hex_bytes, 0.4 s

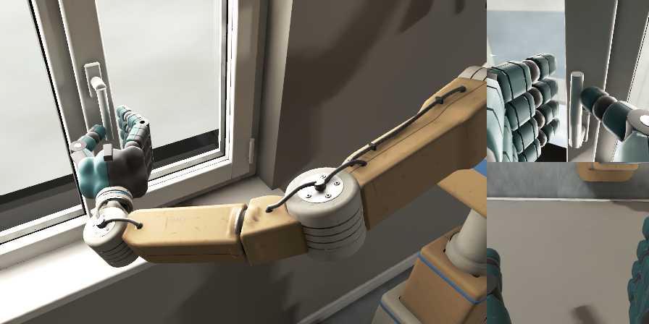R 766 332 1157, 0 100 0, -85 0 -53, 156, tips 0 -96 181, 43 93 184, 14 93 184, -14 93 184, -43 93 184. L -240 498 713, -23 -7 97, -97 1 -23, 25, tips 0 28 180, 43 -22 183, 14 -22 183, -14 -22 183, -43 -22 183. Camera 1819, 3 62 79, 100 -4 0

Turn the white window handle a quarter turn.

8007FF8008008008000008008008008008008008008008008008008008008008007FF7AC8058037DA7BCD5F80080D80E8007F18058007F18058007F18058007F1805
